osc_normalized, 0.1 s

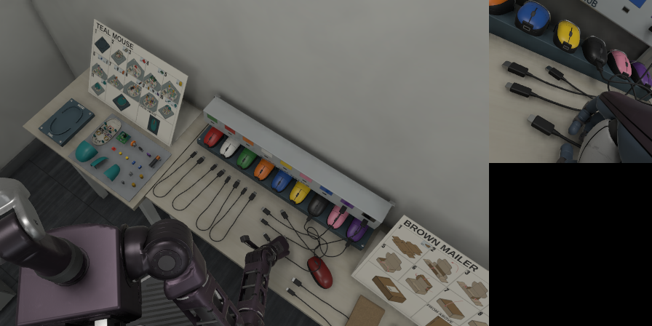R 162 -438 -2, 16 7 -98, 38 -92 0, 6, tips 15 27 90, 15 53 92, 6 37 63, -8 34 55, -18 33 50. Base. Camera -133 -266 1293, 43 -9 -90, -17 -99 2

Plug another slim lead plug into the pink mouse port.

[0.023, 0.012, -0.001, 0.000, 0.000, 0.017, 0.86, 0.000, 0.000, 0.000, 0.000, 0.000, 0.000, 0.000, 0.000, 0.000, 0.000, 0.000, 0.000, 0.000, 0.000, 0.000, 0.000, 0.000, 0.000]
